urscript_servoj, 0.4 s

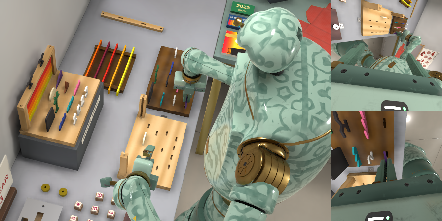R joints -21 5 14 124 55 -126 122, 222 -329 52, 1 0 -100, -100 -6 -1, 4. L joints 32 62 -40 128 125 -75 61, 313 140 298, -9 -77 -64, -7 -63 77, 110. Torso joints 466. Base. Camera 269 944 1628, 1 -61 -80, -99 -13 9
servoj([-0.3696, 0.0910, 0.2514, 2.1570, 0.9583, -2.1997, 2.1222]) # right
rq_move(246) # right
servoj([0.5617, 1.0857, -0.7000, 2.2306, 2.1782, -1.3119, 1.0568]) # left
rq_move(0) # left
set_torso([0.466])
set_base([0.000, 0.000, 0.0000])

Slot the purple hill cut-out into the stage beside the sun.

servoj([-0.3257, 0.2493, 0.0224, 2.2197, 1.1011, -2.3168, 1.7655]) # right
rq_move(255) # right
servoj([0.5625, 1.0854, -0.7002, 2.2304, 2.1783, -1.3124, 1.0576]) # left
set_base([0.000, 0.000, 0.0005])
